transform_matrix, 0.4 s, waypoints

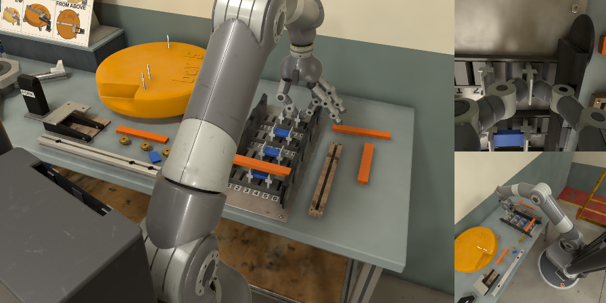R 702 115 64, 2 -8 -100, 25 -97 9, 3, tips 0 -14 176, 30 115 165, 0 12 178, -30 115 165. Base. Camera -173 -279 672, 62 47 -63, 60 -80 0
matrix: 0.969 0.247 0.018 0.702 0.248 -0.965 -0.085 0.115 -0.004 0.087 -0.996 0.064; gripper: 0.003; thumb: 0.000 -0.014 0.176; index: 0.030 0.115 0.165; middle: 0.000 0.012 0.178; ring: -0.030 0.115 0.165
base: 0.000 0.000 0.000

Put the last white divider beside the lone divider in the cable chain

matrix: 0.969 0.247 0.020 0.702 0.248 -0.964 -0.093 0.115 -0.004 0.095 -0.995 0.061; gripper: 0.006; thumb: 0.000 -0.016 0.176; middle: 0.000 0.014 0.178; ring: -0.030 0.115 0.164
